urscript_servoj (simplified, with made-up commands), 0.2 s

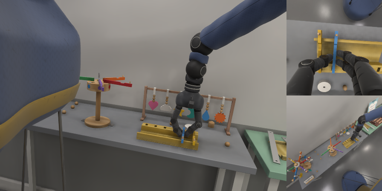R joints 100 57 -131 113 -56 -6 51, 627 -398 47, 0 4 -100, -1 100 4, 7, tips 0 -15 177, 15 14 178, -15 15 178. Torso joints 776. Base. Camera -210 -390 404, 94 20 -26, 23 -97 9
servoj([1.7510, 0.9957, -2.2853, 1.9729, -0.9775, -0.1026, 0.8926])
rq_move(244)
set_thumb([0.000, -0.015, 0.177])
set_index([0.015, 0.014, 0.178])
set_middle([-0.015, 0.015, 0.178])
set_torso([0.776])
set_base([0.000, 0.000, 0.0000])

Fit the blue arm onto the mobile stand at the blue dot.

servoj([1.7185, 1.0257, -2.2383, 1.9624, -0.9837, -0.0894, 0.8592])
rq_move(255)
set_thumb([0.000, -0.016, 0.177])
set_index([0.015, 0.013, 0.178])
set_middle([-0.015, 0.011, 0.178])
